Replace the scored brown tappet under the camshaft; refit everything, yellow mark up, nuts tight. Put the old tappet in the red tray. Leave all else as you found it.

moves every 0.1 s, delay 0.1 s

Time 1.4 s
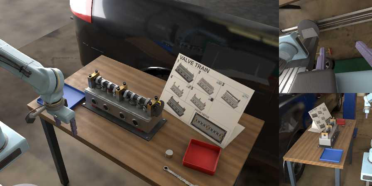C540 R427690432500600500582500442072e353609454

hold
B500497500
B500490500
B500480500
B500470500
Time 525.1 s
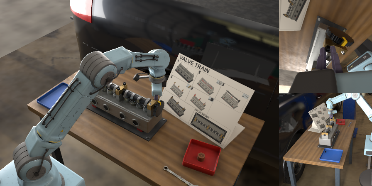C540 R518714500500600500488500401012e465636444

R504500498501555500500e492499510
R504500498500555499500e492498510
R503500498500556499500
R503500497500555500500
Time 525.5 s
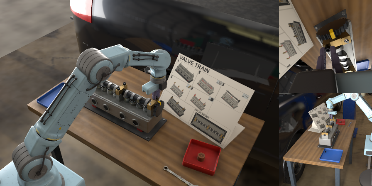C540 R519714500500600500419500442012e462635449

R502500497500555500500
R501500497500556499500
R500500497500556499500
R500501497501557499500e490499509
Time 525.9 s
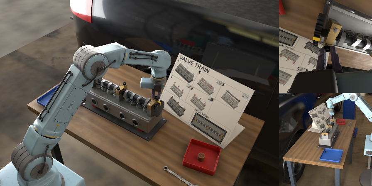C540 R520714498500600500402500522012e458635454

R499501497501557499500
R499501498500542500500
R500500499500520500500
hold
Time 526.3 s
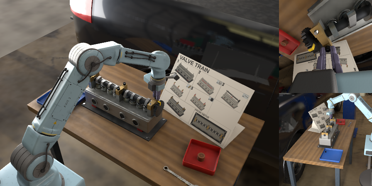C540 R519714497500600500446500584012e454635458

hold
R500500500500500500510
R500500500500500500509
hold
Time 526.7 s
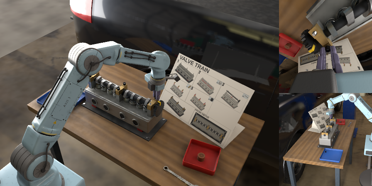C540 R519714497500600500449500586013e453635458

hold
R501500500500498500500
R502500499500493500500
R503500498500485500500
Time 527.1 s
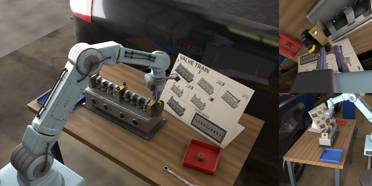C540 R519714497500600500449500586021e453635458

R504500499500468500500
R503500502500452500500
R503500504500445500500
R502500505500444500500e513502488
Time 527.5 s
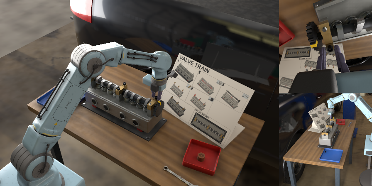C540 R521714497500600500416500555021e456635455

R500501505499444500500e512502488
R499500505499445500500
R498500505500444500500
R498500504500444500500
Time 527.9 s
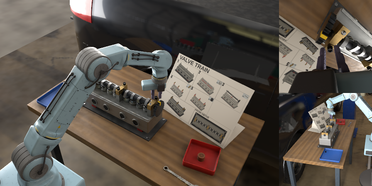C540 R521714500500600500407500464021e462636450

R497500503500445500500
R495500504499445500500
R495501502499445500500
R495500501500445500500e509501488
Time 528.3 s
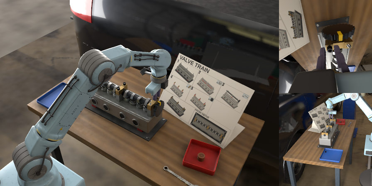C540 R520714501500600500455500411021e464636447

R495500500500445500500e509501487
R495500499499444500500e508501488
R495501499499444500500
R496501497500445500500
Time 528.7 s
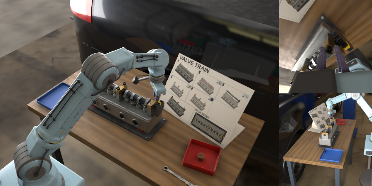C540 R517714501500600500536500407021e468637442

R497500496500446500500
R497499496500446500500
R498500495500447500500
R500500495500447500500
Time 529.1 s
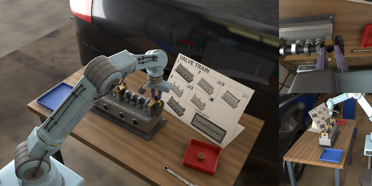C540 R516714499500600500596500473021e471637436

R501500495499448500500e510504488
R501500495499447500500e511505487
R502501496500449500500e511506487
R502501497500449500500e511508488
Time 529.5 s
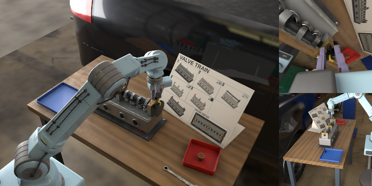C540 R516714497500600500591500541021e474638432

R503500498500459500500
R504500501500475500500
R503499502500488501500
R501500501
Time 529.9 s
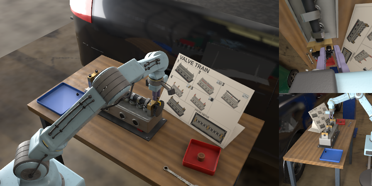C540 R518714497500600500551500586021e478641429

R500500500500499500500
hold
R500500500500500500479
hold
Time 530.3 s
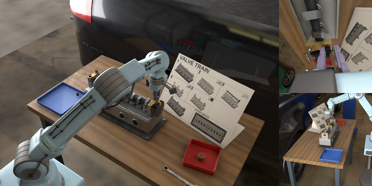C540 R518714497500600500549500587021e478641429

hold
hold
hold
hold
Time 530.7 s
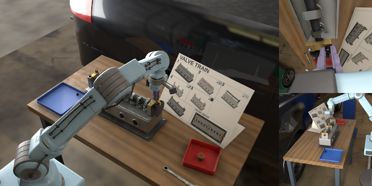C540 R518714497500600500549500587012e478641429

hold
R499500500500514500500
R498500501500535500500
R498500502500548500500
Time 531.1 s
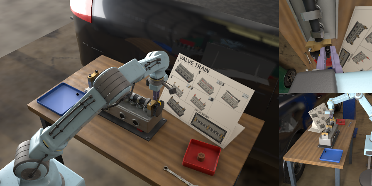C540 R518714497500600500556500583012e478641429

R498500502500551500500e494495507
R499500503500551499500
R500500503500551499500
R501500503500552500500
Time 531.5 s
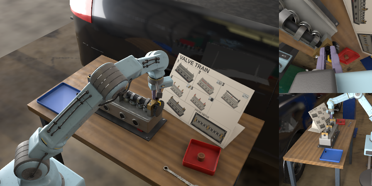C540 R517714498500600500597500523012e474639433

R501500503500553500500
R502500503500553500500e494498509
R503500503500554500500
R503500503500554499500
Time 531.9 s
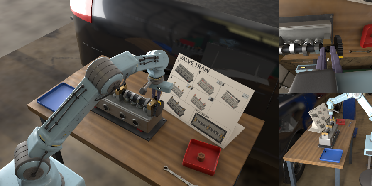C540 R517714499500600500579500438012e470637438

R504500502500553499500
R504500502500554500500
R505500501501554500500e494500508
R505500500500554499500e495500507
